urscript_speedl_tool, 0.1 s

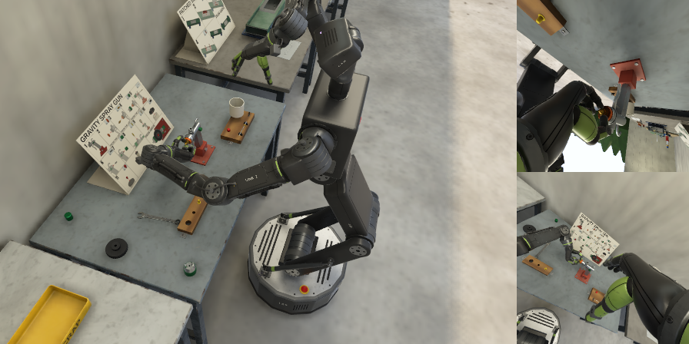R 24 744 1008, 0 100 0, -95 0 31, 96, tips 15 -12 123, 21 106 124, 4 106 125, -13 107 122, -28 104 102. L -216 1107 1063, 27 3 96, -57 -80 18, 5, tips 16 -31 106, 19 -59 105, 6 -43 69, -10 -40 61, -21 -39 55. Base. Camera 2042, 4 77 64, 100 -6 0

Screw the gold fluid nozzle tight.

speedl(in_tool([0.000, 0.000, 0.000, 0.00, 0.00, 0.00]), a=5) # right
rq_move(0) # right
set_thumb([0.000, 0.000, 0.000]) # right
set_index([0.000, 0.000, 0.000]) # right
set_middle([0.000, 0.000, 0.000]) # right
set_ring([0.000, 0.000, 0.000]) # right
set_little([0.000, 0.000, 0.000]) # right
speedl(in_tool([-0.005, -0.008, 0.003, 0.09, 0.01, 1.53]), a=5) # left
rq_move(255) # left
set_thumb([0.000, 0.000, 0.000]) # left
set_index([0.000, 0.000, 0.000]) # left
set_middle([0.000, 0.002, -0.011]) # left
set_ring([0.002, 0.003, -0.011]) # left
set_little([-0.005, -0.001, -0.014]) # left
set_base([-0.001, 0.000, 0.01])
